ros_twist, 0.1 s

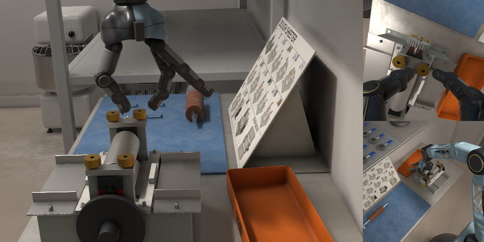R 697 -185 209, 1 0 -100, 93 38 1, 31, tips 0 -28 175, 30 123 159, 0 26 178, -30 123 159. Camera 892 -1083 503, -12 93 -35, 99 12 -4

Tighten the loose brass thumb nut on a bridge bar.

twist: {linear: {x: 0.001, y: -0.001, z: 0.005}, angular: {x: -0.02, y: -0.04, z: 1.82}}
gripper: {position: 0.031}
thumb: {thumb_x: 0.000, thumb_y: 0.000, thumb_z: 0.000}
index: {index_x: 0.000, index_y: 0.000, index_z: 0.000}
middle: {middle_x: 0.000, middle_y: 0.000, middle_z: 0.000}
ring: {ring_x: 0.000, ring_y: 0.000, ring_z: 0.000}
